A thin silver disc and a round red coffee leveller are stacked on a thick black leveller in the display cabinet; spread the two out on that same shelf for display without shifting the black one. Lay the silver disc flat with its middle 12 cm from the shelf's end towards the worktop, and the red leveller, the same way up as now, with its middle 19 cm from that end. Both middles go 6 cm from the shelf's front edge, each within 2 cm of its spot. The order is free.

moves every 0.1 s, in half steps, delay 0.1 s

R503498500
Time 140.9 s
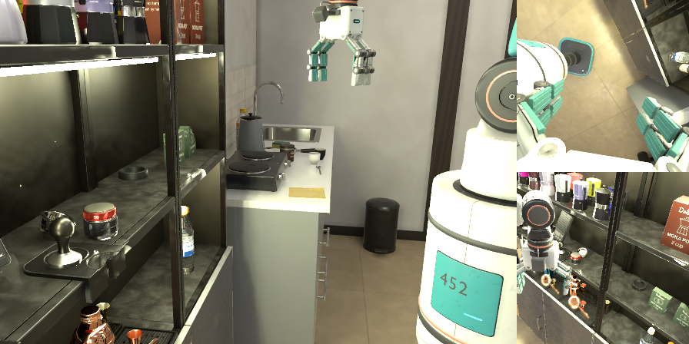C516 R543526516500600500442500581120e628423442

R489502492499502502500
R467510477499506504500
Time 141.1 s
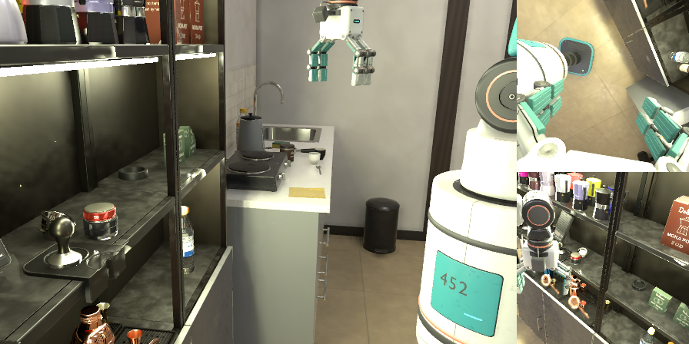C516 R542527515500600500442500582120e627423442

R445518463498510509500
R429524454497514510500
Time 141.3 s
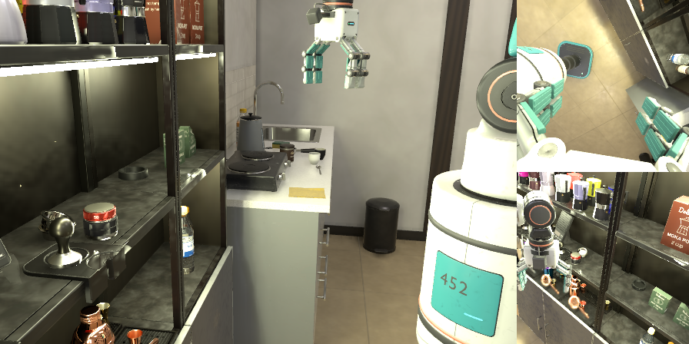C516 R536529511497600499445499584120e626423445

R421526448496516512500
R418528446496516515500
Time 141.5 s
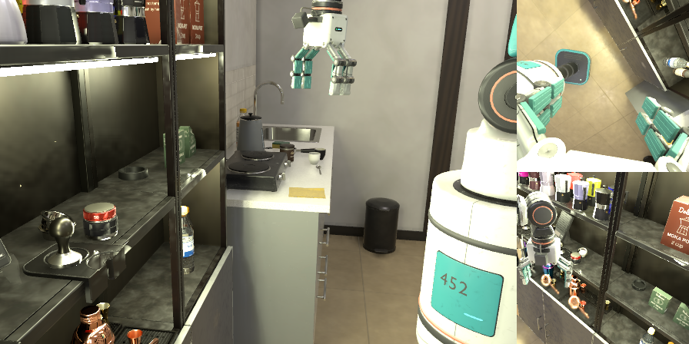C516 R527532506493600499451498587120e624422448

R417528447496516515500
R420526447495516514491
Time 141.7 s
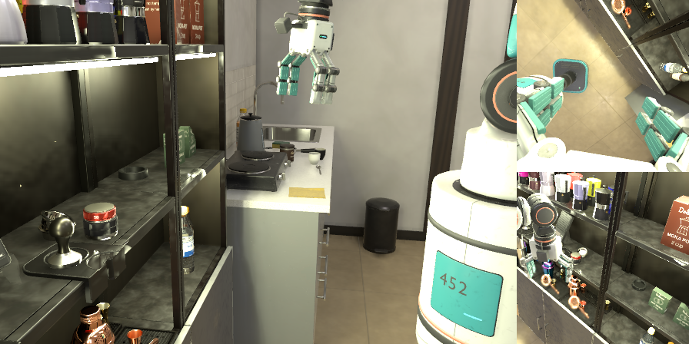C516 R516536498487599498458496591120e620421451

R419526448495514514500
R419526448496514515483
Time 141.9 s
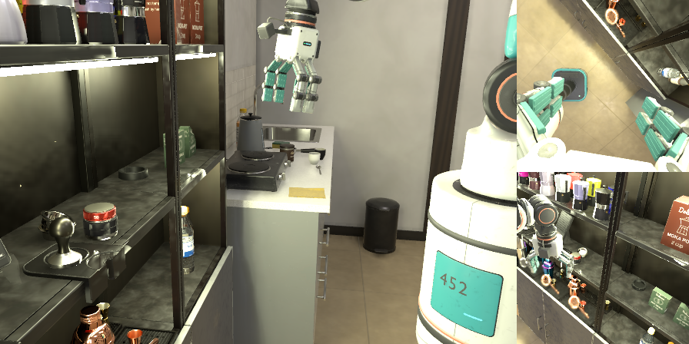C516 R506540493482598498463495593107e615421454

R419526448496516515500
R419526448495516514492
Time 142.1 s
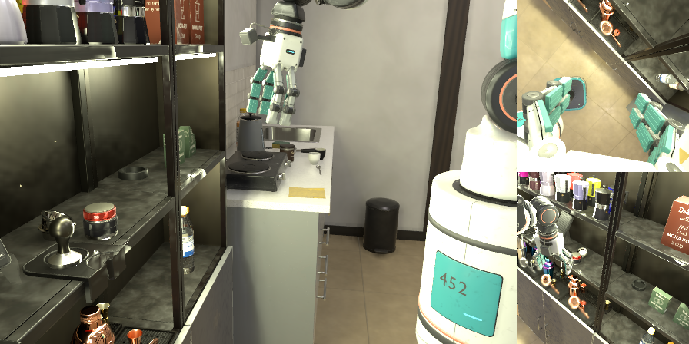C516 R499542488478598498468494595103e609421457

R419526451495516514500
R418526453496516515491
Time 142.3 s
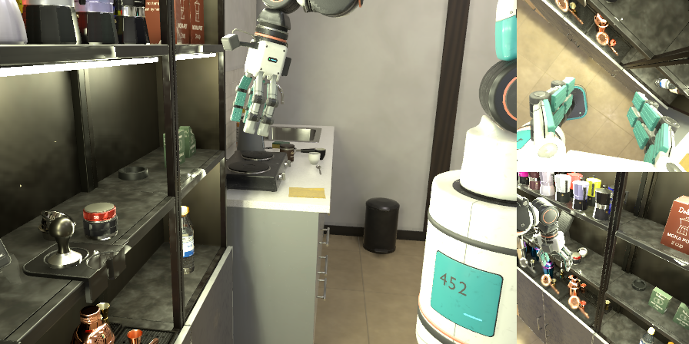C516 R490545483474597498474495597095e601422458

R418526453496514515500
R416526452496514515491
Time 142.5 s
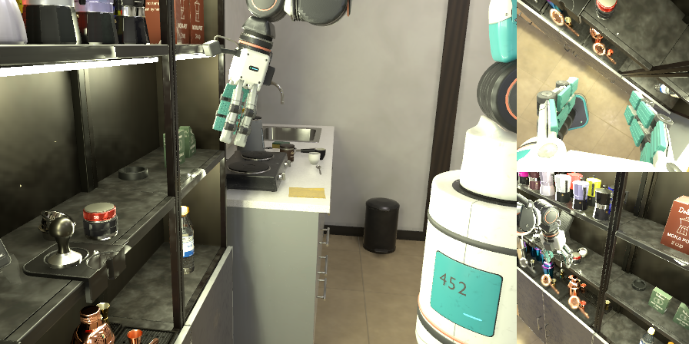C516 R478549476468595499482494598084e594423459

R415524456495516514500
R415524456495516514491
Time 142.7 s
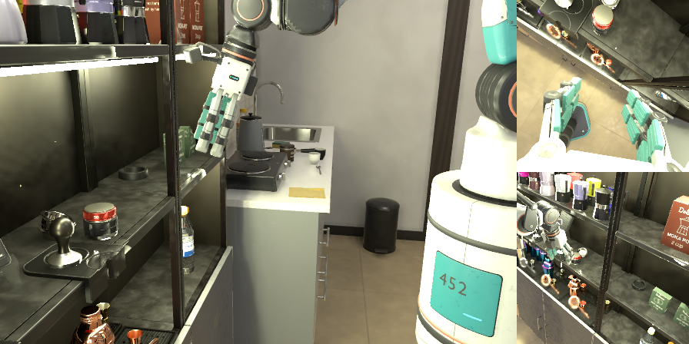C516 R471552472464593500487495599078e586425459

R414526458498516513500
R413526459498516513495
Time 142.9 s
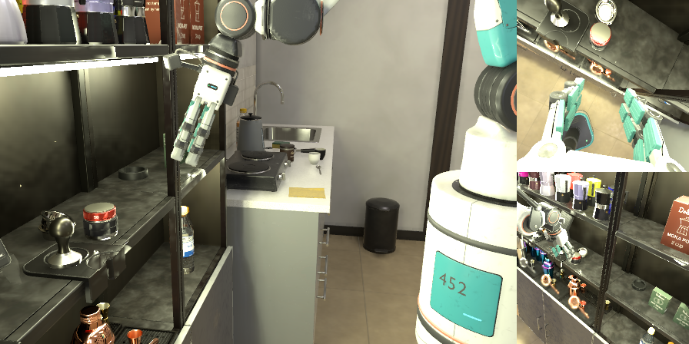C516 R461555468460592501493495600069e577427459

R412524463495514514500
R411524468496514515500
